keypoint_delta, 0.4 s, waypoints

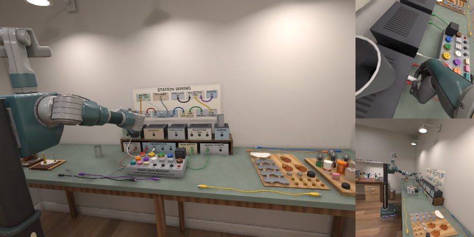R -363 389 1234, -21 89 40, 91 33 -25, 0, tips 17 36 105, 19 56 108, 7 45 62, -11 43 55, -22 42 51. Base. Camera 529, -1 21 98, 100 6 0

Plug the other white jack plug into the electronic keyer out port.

R502501500499499500499499500t502505497i501493497m500500500r500501499l501501500 B500500500
